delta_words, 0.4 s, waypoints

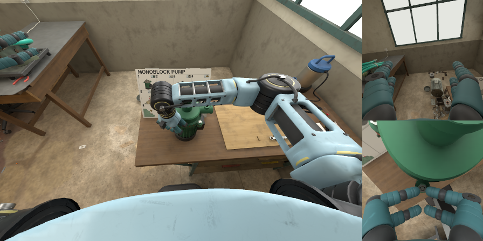R -37 480 268, 8 99 9, 88 -3 -48, 8, tips 19 -12 109, 19 13 109, -19 10 107, -19 -10 107. L -456 147 321, -12 7 99, 98 14 11, 112, tips 19 66 131, 19 -66 131, -19 -66 131, -19 66 131. Base. Camera 674, 0 84 54, 100 0 0

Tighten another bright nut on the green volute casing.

R right 5 near 2 tipnear 1 ccw 17 tipright 2 close 8t500506497i500492496m500494498r500506497 L right 0i500500500m500500500 B500500500
